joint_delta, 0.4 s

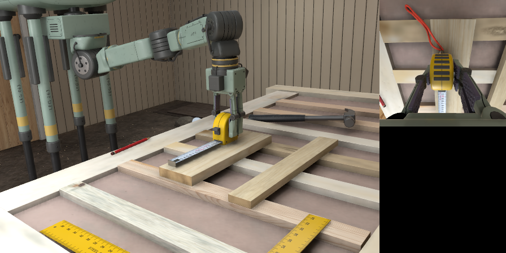R joints -13 101 90 40 -97 -99 62, 908 -92 103, 0 0 -100, 100 -1 0, 40. Torso joints 570. Camera 1464 -842 385, -64 71 -28, 75 66 -6

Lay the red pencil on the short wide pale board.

R500499500500500501500520
